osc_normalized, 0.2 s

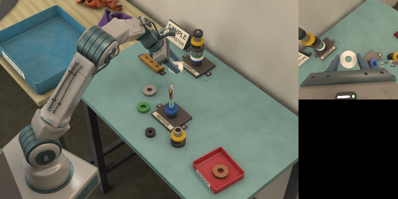R 653 -143 160, 34 -48 -81, -83 -56 -2, 54. Camera -535 -871 1455, 55 40 -73, 55 -83 -4

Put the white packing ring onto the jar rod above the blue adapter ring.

[-0.208, -0.089, 0.194, 0.002, 0.009, -0.052, 0.19]
